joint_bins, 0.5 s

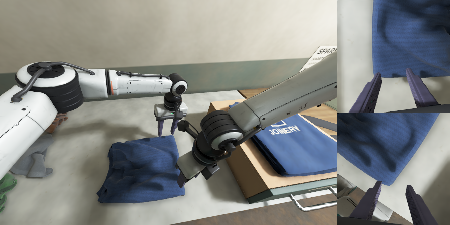R joints 122 23 -126 133 -80 48 65, 282 -67 908, -3 13 -99, 52 -84 -13, 54. L joints 96 2 -107 71 100 -84 -94, 488 13 893, -3 15 -99, -33 93 15, 55. Torso joints 366. Base. Head 0 43. Camera 153 0 1340, 73 0 -68, 0 -100 0

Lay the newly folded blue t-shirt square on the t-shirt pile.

109 119 113 123 91 105 212 107 114 100 124 92 122 124 90 109 128 128 128 128 128 128
